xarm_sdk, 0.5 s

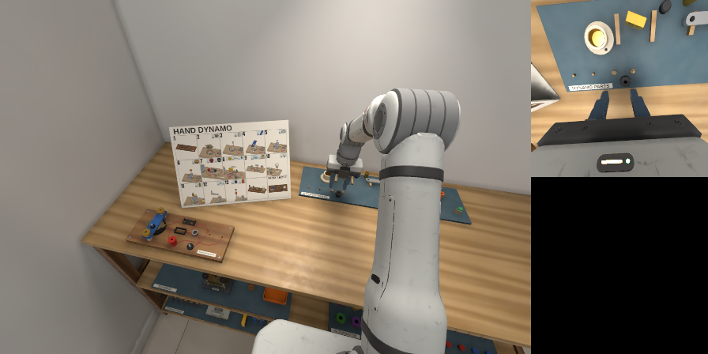R 658 46 80, -1 0 -100, 2 -100 0, 39. Base. Camera 3 168 730, 69 16 -71, 23 -97 0
arm.set_servo_cartesian([657.6, 46.3, 80.0, -179.8, 0.6, 1.3])
arm.set_gripper_position(298)
base.move(0.0, 0.0, 0.0)

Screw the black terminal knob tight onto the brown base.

arm.set_servo_cartesian([667.7, 32.5, 62.9, -180.1, 0.1, 3.4])
